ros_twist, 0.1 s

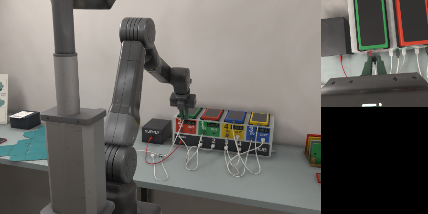R 656 -80 168, 41 0 -91, -1 -100 0, 11. Base. Camera -848 -440 641, 92 29 -27, 31 -95 1

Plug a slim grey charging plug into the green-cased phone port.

twist: {linear: {x: 0.006, y: -0.001, z: 0.002}, angular: {x: -0.02, y: 0.04, z: 0.04}}
gripper: {position: 0.000}
cmd_vel: {linear: {x: 0.000, y: 0.000}, angular: {z: 0.00}}
